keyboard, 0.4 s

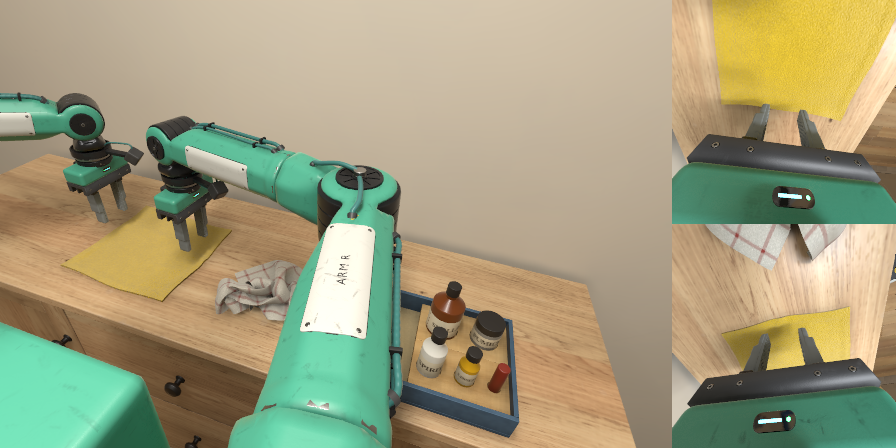R -256 493 617, 0 100 -1, -36 -1 -93, 42. L -452 490 692, 0 100 1, -35 1 -94, 42. Base. Camera 561, 4 58 81, 100 -7 0

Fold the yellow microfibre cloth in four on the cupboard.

R> a4 f1 w1
